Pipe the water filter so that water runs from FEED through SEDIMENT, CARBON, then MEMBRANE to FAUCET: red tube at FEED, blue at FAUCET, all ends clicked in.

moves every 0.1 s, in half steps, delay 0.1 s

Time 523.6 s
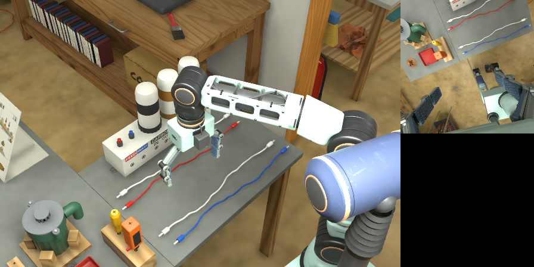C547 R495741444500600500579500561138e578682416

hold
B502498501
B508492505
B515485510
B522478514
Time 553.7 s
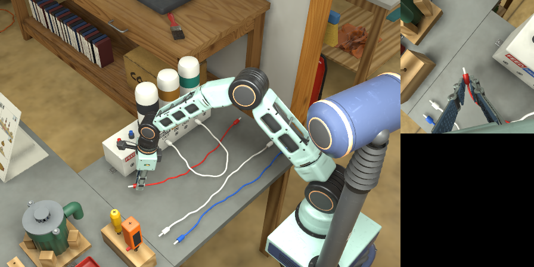C547 R450833505479598498488500599014e533712490

R517510536500534500500
R516514540500536500500
R512518539502536500500
R505520536502536500500
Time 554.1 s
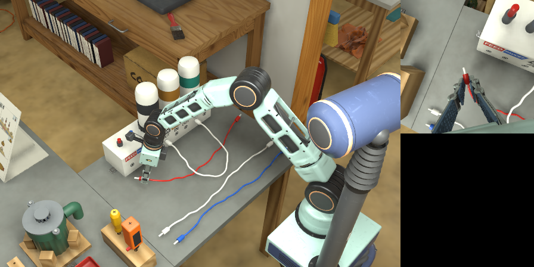C547 R454834512479598503516500599014e533711488

R498518531500536500500
R490516526500536500500
R483516521500536500500
R481516519502536500500
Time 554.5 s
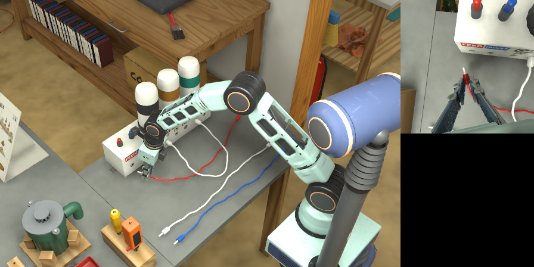C547 R454838519481598509542500591014e529714486

R482516517502534500500
R482512517500532502500
R486510514500526502500
R491508509500516500500
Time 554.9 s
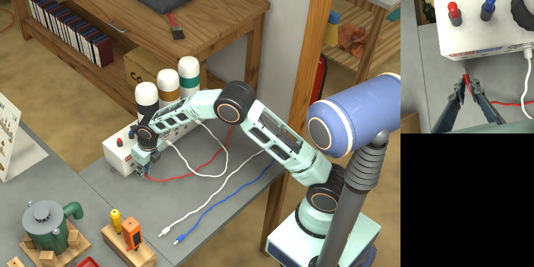C547 R449842523484598514564500577014e523720482

R495504505500510500500
hold
hold
R493502509
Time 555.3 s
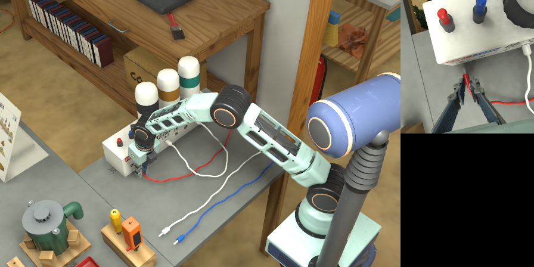C547 R448843525485598515571500571014e521722482

R484504516
R482502517
R486500514
R486500514
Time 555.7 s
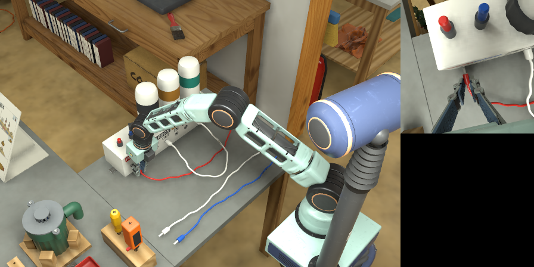C547 R446843527486598515571500571014e520724483

R484500516500502502500
R479500521
R475500526503500504500
R472500528505500505500
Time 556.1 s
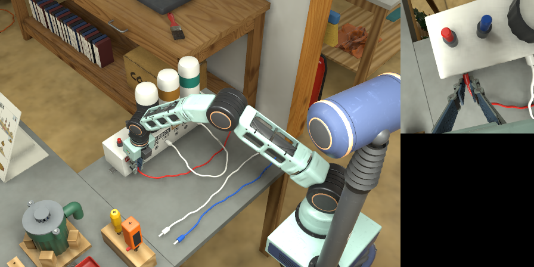C547 R443843530486598514571500570014e518728485

R466498533507500507500
R472500528507500507500
hold
hold
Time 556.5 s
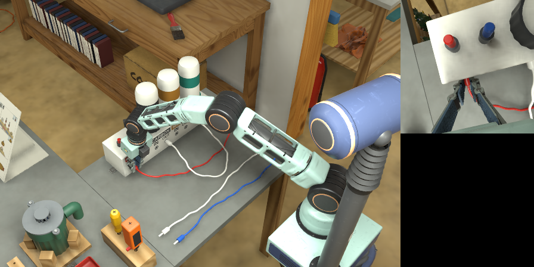C547 R441843532486598515571500570015e517731486

hold
R486498514503500506500
R493500507501500504500
R498500502502500502500
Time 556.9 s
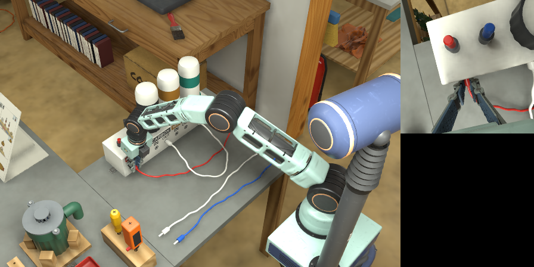C547 R441843532486598514571500570014e517730486

R502500498
hold
hold
R502498498498500500522
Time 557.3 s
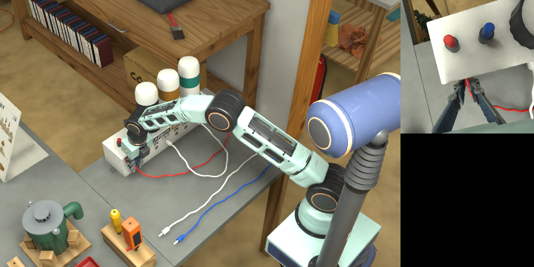C547 R441843532485598515571500571014e518729485

hold
hold
hold
hold
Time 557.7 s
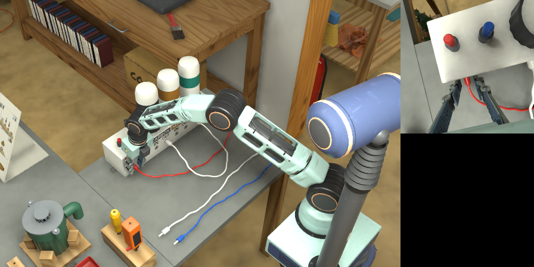C547 R442843531485598514571500571036e518729486

hold
R502498500
R506488497500502500500
R509474495500506500500
R521456493500510500500
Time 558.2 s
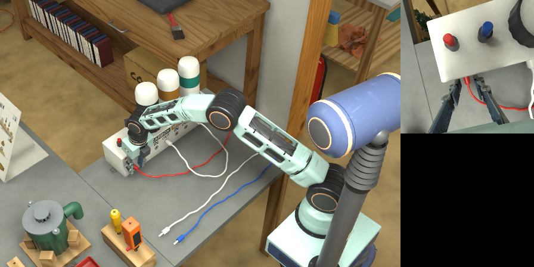C547 R442842531485598515571500570036e518728485

R538450496500516500500
R557456516500524500500
R574474536500530498500
R582488549500534498500
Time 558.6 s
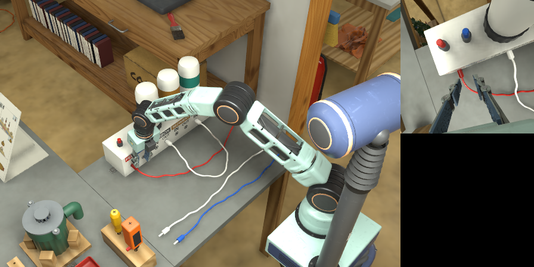C547 R450832531487598517579501561036e524718482

R587492554500536500500
R587494556500536500500
R587494556500534498500
R586496562500536498500
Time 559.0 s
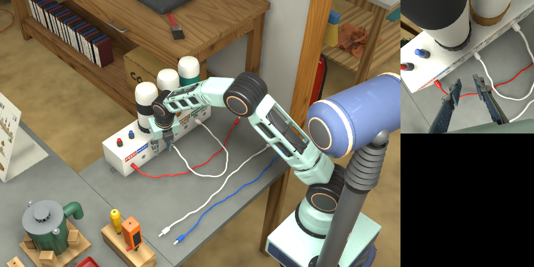C547 R469830543491598520593501538036e530711483

R582500565500536500500
R578504565500536500500
R573504568500534498500
R573506570500536498500
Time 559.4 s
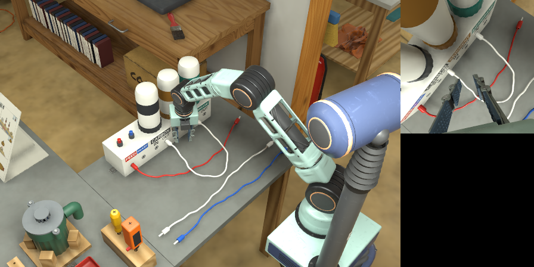C547 R487830556497598521599501511036e535709487

R573508572500536500500
R573508572500534500500
R575506572500536500500
R575506572500536500500
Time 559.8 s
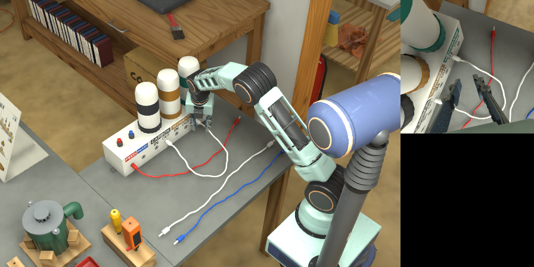C547 R504831572503598520599500484036e537713495

R577506568502536500500
R579506567502536500500
R578504565500534500500
R578504561500534500500
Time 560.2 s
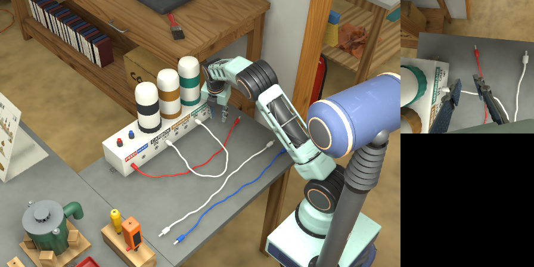C547 R521833587508598519590501457036e540717504

R571504556500532500500
R552502541502522500500
R534502525502514498500
R514500512
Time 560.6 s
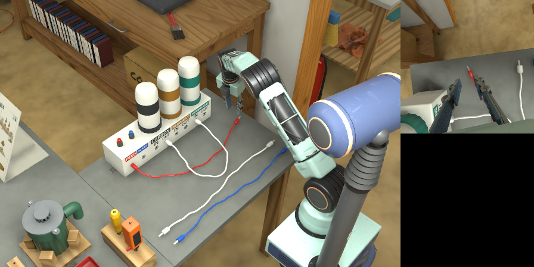C547 R536833599512598516579500438036e543723512

R505500503500502500500
R500500500
hold
hold
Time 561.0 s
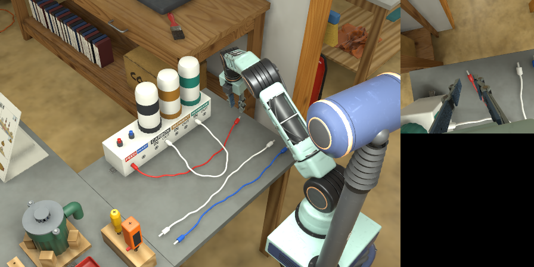C547 R538833600513598516576500436036e544724513

hold
R499516494500492500500
R498534488500484500500
R500552486500478500500
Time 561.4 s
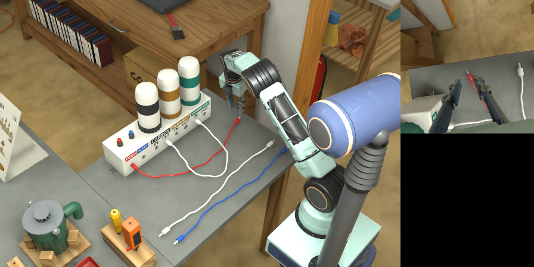C547 R537836600512598516579500439036e544724513

R500560484500474500500
R500558488500482500500
R499546494502492500500
R502532498
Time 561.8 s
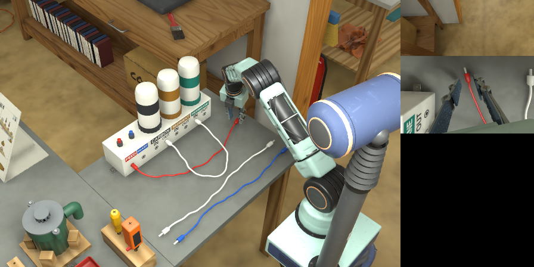C547 R537848597510598518587500451036e544726515

R500516500
R500506500
hold
hold
R500502500498500500464
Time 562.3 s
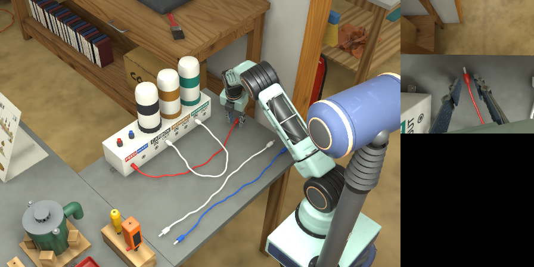C547 R538851597510598519588500452036e543728516

hold
hold
hold
hold
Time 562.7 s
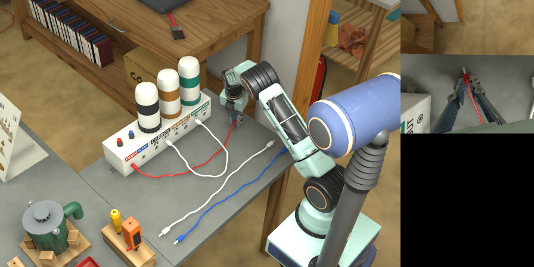C547 R538851597510598518588500452015e544729516

hold
R500494500500498500500
R500480500500494500500
R497464496500486500500
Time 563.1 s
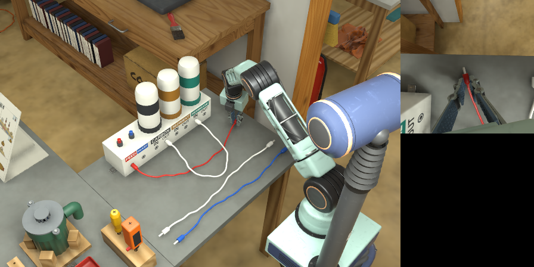C547 R537850597510598518588500453014e544728516

R490452487500476500500
R478450475500470500500
R468454458500466500500
R455462444500464500500
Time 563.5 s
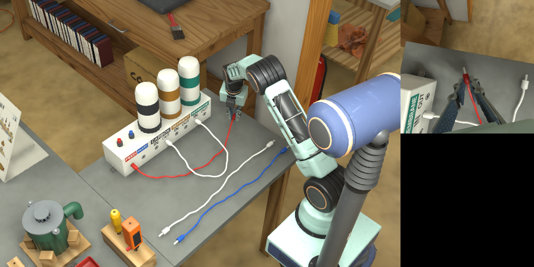C547 R534840593506598520595500470014e547720512

R451466439500462500500
R448472437498462498500
R448476437498462498500
R445486441500464500500
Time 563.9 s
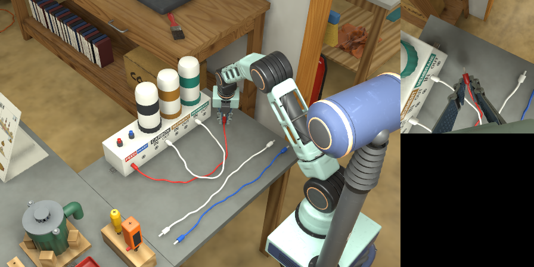C547 R523833579500598521600500499014e548710503

R440498446500464500500
R436508451498464500500
R432514451498464500500
R431518454498464500500
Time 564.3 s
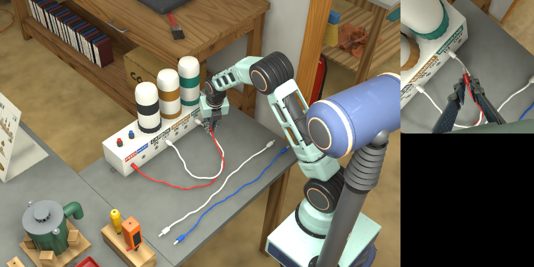C547 R510833568495598520596500526014e548706497

R431520458500462500500
R437522473500464502500
R446522492500466502500
R457524510500468500500
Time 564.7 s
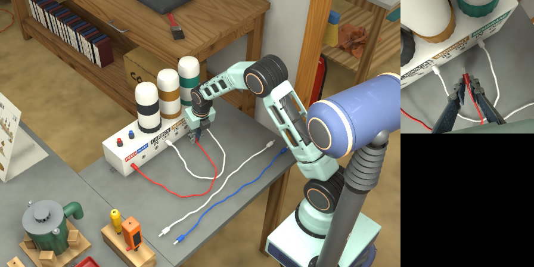C547 R495838560489598518585500552014e544709498

R465524521500470500500
R475518524500476502500
R485512518500484502500
R491506509500492502500
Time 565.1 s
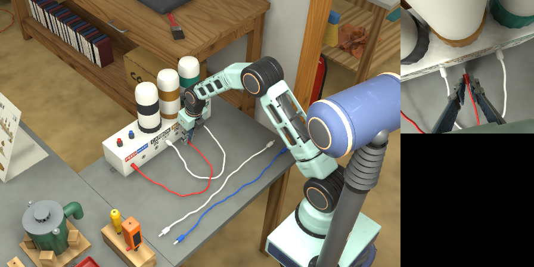C547 R488842564486598515573500568014e543715505

hold
hold
hold
R496500503
R491498507500498498500
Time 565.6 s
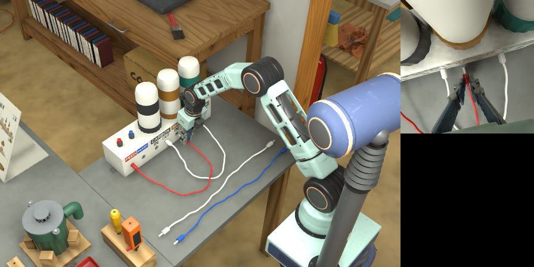C547 R488843565485598515571500570014e543717506

R487498510
R488500512500500500500
R486500514
R484500514
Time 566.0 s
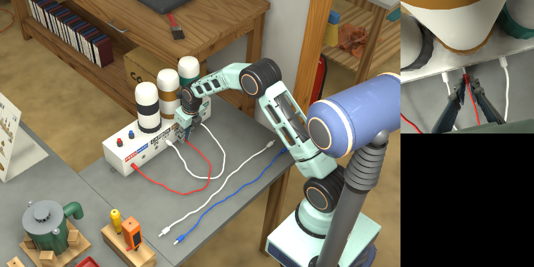C547 R485843567485598515571500571014e542719507

R481500519502500502500
R474498526505500503500
R474498526505500505500
R468498533507500509500
